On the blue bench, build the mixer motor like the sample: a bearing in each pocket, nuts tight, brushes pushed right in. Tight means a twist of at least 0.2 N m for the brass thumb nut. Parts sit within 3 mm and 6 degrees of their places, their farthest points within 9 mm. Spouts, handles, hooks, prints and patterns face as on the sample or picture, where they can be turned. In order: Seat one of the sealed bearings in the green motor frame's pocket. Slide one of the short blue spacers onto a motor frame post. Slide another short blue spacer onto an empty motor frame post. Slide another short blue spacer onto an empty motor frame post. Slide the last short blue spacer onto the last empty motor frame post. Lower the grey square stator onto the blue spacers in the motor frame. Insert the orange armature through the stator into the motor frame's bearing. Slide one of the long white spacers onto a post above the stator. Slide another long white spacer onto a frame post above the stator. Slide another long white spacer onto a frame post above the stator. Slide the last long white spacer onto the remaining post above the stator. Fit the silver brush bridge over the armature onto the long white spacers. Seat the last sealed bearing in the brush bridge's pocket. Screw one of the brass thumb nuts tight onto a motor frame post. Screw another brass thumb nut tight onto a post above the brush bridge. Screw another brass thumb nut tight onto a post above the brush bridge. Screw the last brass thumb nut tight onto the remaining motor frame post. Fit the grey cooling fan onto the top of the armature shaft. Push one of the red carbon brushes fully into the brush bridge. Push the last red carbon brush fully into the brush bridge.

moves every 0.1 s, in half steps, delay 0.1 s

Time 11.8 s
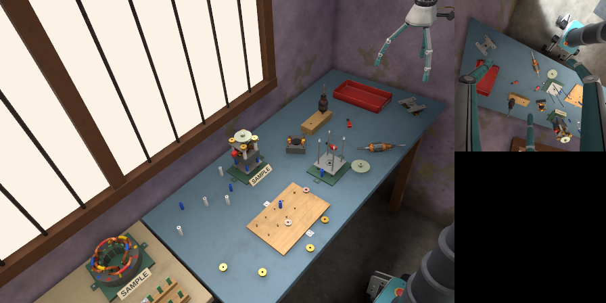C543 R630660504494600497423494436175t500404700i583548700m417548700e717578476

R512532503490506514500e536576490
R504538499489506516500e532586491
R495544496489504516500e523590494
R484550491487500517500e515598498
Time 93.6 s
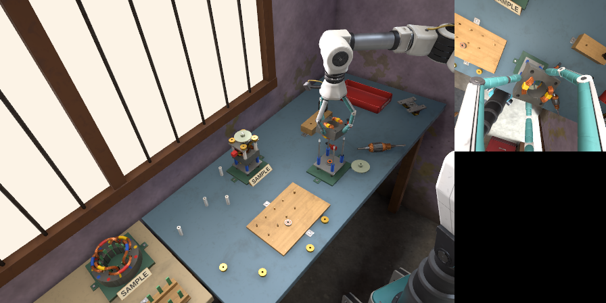C543 R561698476499600500573501568070t500471696i542520699m457520699e649636488

Rm566486477
R499494498t500508499
hold
hold
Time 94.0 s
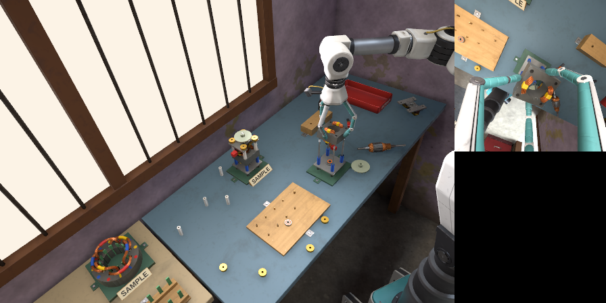C543 R561701475499600500572501570069t500471696i542520699m457520699e649638489

hold
hold
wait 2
R496492493506502493500
R491492489512502489500
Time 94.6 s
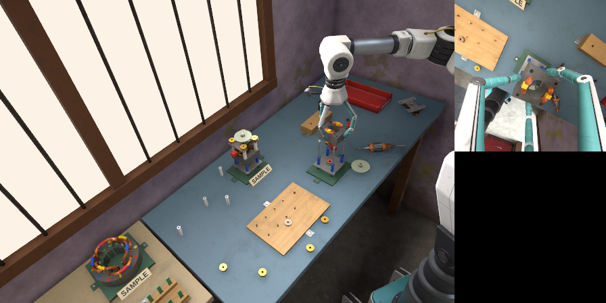C543 R561701475500600500572501570069t500471697i542519699m457520699e649638489

R487492486515502486500t500507498
R487490486515502486500
hold
R498488493506500493500
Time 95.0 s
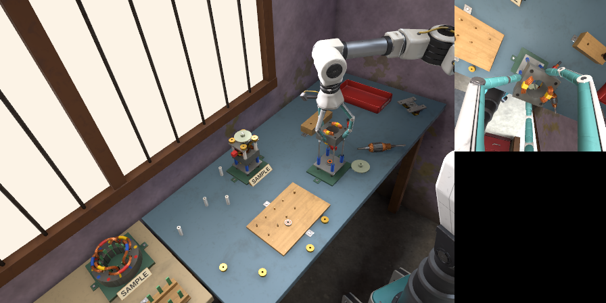C543 R560701474507600507572490568070t500471697i542519699m457520699e643635486

hold
Rt500507499
R499490496
hold
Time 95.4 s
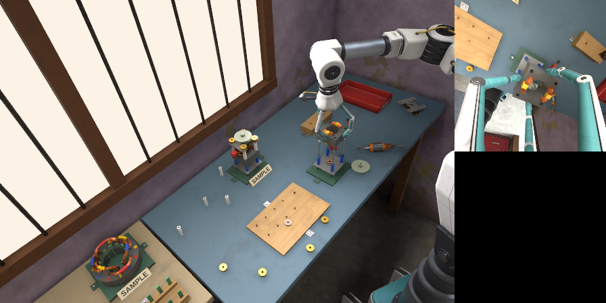C543 R560701474509599508572488568070t500471697i542519699m457520699e641634486

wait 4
R499496496
R499502496
R499508496
R499510496
